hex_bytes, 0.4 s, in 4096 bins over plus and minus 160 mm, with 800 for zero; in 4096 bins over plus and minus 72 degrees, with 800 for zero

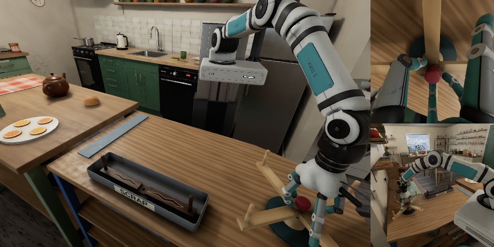R 347 423 291, 0 100 0, -75 0 66, 48, tips 0 -32 147, 110 -36 131, 19 26 147, -18 26 146, -111 -36 131. Camera 510, 2 52 85, 100 -4 0

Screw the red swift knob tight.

8028037FC7FC7F92F2B2E80080080080D7FF7F6800800800800800800800800800
